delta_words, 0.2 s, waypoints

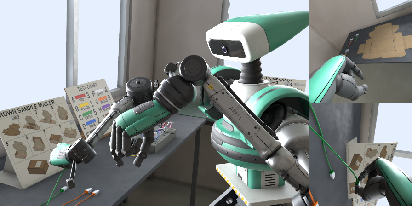R -280 526 1299, 10 59 80, -98 -6 16, 2, tips 14 36 123, 16 60 125, 7 45 65, -10 42 58, -21 42 52. L -34 276 731, -6 99 12, 98 3 21, 9, tips 15 -30 124, 15 -64 125, 6 -44 74, -10 -40 66, -21 -39 59. Base. Camera 635, 1 21 98, 100 -6 0

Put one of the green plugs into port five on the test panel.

R left 11 up 67 near 9 ccw 7 tipright 1 close 1t500507498i501493498m499500499r499500499l500500500 L right 0 tipaway 0 close 1t500500500i500500500m500500500r499500500l500500500
